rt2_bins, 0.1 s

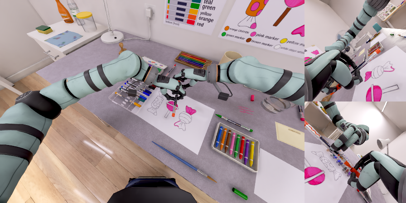R 578 -103 72, 15 47 -87, 25 83 50, 2, tips 14 28 91, 16 47 91, 5 38 53. L 503 -94 74, -19 -47 -86, 21 84 -50, 0, tips 15 -30 91, 15 -47 91, 6 -38 53. Base. Head 0 33. Camera 289 -1 388, 55 0 -84, 0 -100 0

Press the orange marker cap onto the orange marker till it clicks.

0 126 129 128 128 128 128 255 128 128 128 128 128 128 128 128 128 131 127 128 128 128 128 255 128 128 128 128 128 128 128 128 128 128 128 128 128 128
